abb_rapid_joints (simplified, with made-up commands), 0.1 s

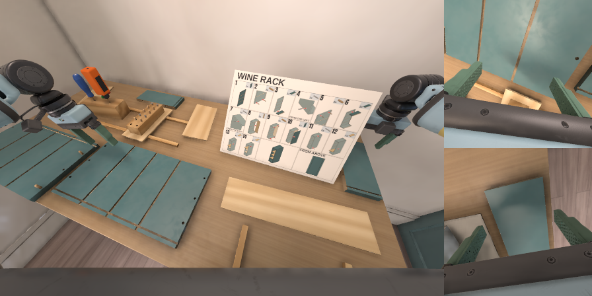R joints 117 56 -90 61 90 -86 -157, 591 -520 66, 0 0 -100, -33 -94 0, 110. L joints 121 62 -89 82 105 -89 5, 545 402 115, -6 -25 -97, 26 93 -26, 110. Torso joints 340. Base. Head 0 50. Camera 213 0 476, 64 0 -77, 0 -100 0
T_ROB_R: MoveAbsJ [117.4,56.4,-89.8,60.6,89.5,-86.1,-156.6], v10, fine, tool0;
T_ROB_R: g_MoveTo 110.0;
T_ROB_L: MoveAbsJ [121.2,61.8,-88.6,81.9,104.5,-89.3,4.6], v10, fine, tool0;
T_ROB_L: g_MoveTo 110.0;
Set_torso [340.3];
Set_base [0.0,0.0,0.0];
Set_head [0.1,50.0];

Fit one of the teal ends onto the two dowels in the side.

T_ROB_R: MoveAbsJ [114.6,56.3,-89.6,60.1,89.2,-83.4,-156.9], v150, fine, tool0;
Set_base [0.0,0.1,0.0];
